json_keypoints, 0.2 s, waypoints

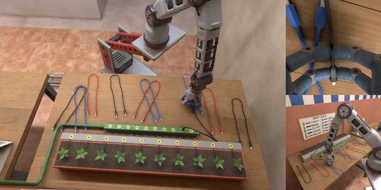R 695 -173 17, -1 1 -100, -56 -83 0, 0, tips 19 -9 129, 18 6 128, -18 11 131, -18 -12 130. Base. Camera 810 -716 939, -33 36 -87, 72 69 1
{"arm": {"points": [696.2, -173.6, 137.2, 700.9, -164.2, 17.2, 689.7, -180.8, 17.1], "thumb": [19.1, -9.4, 129.1], "index": [18.4, 5.9, 127.7], "middle": [-18.4, 10.7, 130.6], "ring": [-18.4, -11.9, 130.4]}, "base": [0.0, 0.0, 0.000]}

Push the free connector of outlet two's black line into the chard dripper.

{"arm": {"points": [696.4, -173.5, 147.2, 700.9, -164.2, 27.2, 689.7, -180.8, 27.2], "thumb": [18.1, 7.3, 117.4], "index": [18.4, -18.1, 108.7], "middle": [-18.4, -19.3, 106.6], "ring": [-18.4, 18.0, 107.0]}}
